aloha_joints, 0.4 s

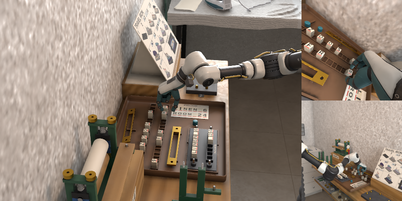R joints 7 55 94 34 -68 38, 465 -561 930, 0 1 -100, 85 -52 -1, 16, tips 15 25 124, 15 69 126, 6 43 73, -10 40 65, -21 39 59. Torso joints 374. Base. Camera 1086 721 1874, -33 -77 -54, -92 40 -1
[0.122, 0.962, 1.644, 0.596, -1.190, 0.657, 0.16, 0.015, 0.025, 0.124, 0.015, 0.069, 0.126, 0.006, 0.043, 0.073, -0.010, 0.040, 0.065, -0.021, 0.039, 0.059, 0.374, 0.000, 0.000, 0.000]

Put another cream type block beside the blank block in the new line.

[0.183, 0.917, 1.533, 0.582, -1.153, 0.566, 0.16, 0.015, 0.025, 0.124, 0.015, 0.069, 0.126, 0.006, 0.043, 0.074, -0.010, 0.040, 0.065, -0.021, 0.039, 0.059, 0.374, 0.000, 0.000, 0.000]
